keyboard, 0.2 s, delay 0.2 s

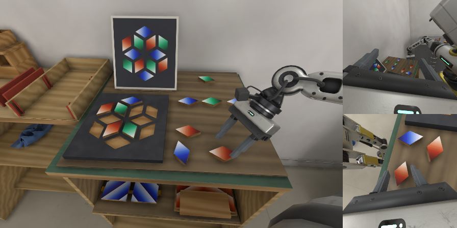R 154 365 268, -52 82 -22, -39 0 92, 57. L -319 -73 169, 92 7 39, 34 37 -86, 110. Base. Head -25 43. Camera 430, 0 68 73, 100 0 0

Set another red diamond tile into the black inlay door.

R> d2 f12 i1 l2 x1
